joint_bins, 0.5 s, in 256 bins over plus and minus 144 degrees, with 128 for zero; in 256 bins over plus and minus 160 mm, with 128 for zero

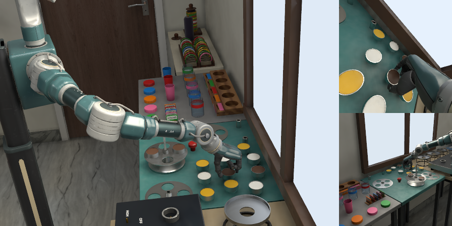R joints 69 71 -92 78 77 -30 16, 585 -451 831, 1 -1 -100, 100 -1 1, 30, tips 15 15 124, 15 75 125, 6 44 74, -10 40 66, -22 39 59. Torso joints 703. Base. Camera 23 -1631 1745, 26 85 -46, 94 -34 -9

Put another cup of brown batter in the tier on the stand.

130 129 129 130 129 125 126 35 128 134 127 128 123 127 128 128 125 128 128 124 128 128 125 128 128 128 128
